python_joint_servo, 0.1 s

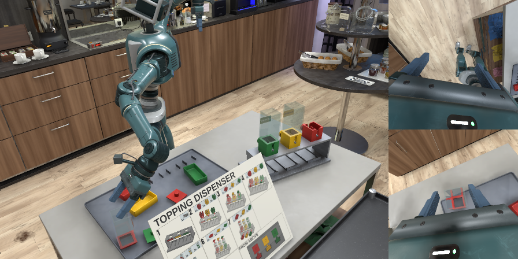R joints 90 112 -110 47 -122 80 101, -86 -855 166, -65 -27 -71, -39 92 1, 71. L joints 157 64 -117 116 -50 110 -128, 300 291 430, 0 0 -100, 0 -100 0, 110. Torso joints 495. Base. Camera 124 -1580 831, 5 86 -50, 99 -9 -6
right.servo_j([1.563, 1.952, -1.919, 0.823, -2.122, 1.401, 1.757])
right.gripper.move(0.071)
left.servo_j([2.743, 1.124, -2.038, 2.023, -0.872, 1.914, -2.235])
left.gripper.move(0.110)
torso.move(0.495)
base.move(0.000, 0.000, 0.000)

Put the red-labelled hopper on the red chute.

right.servo_j([1.573, 1.946, -1.943, 0.816, -2.115, 1.391, 1.762])
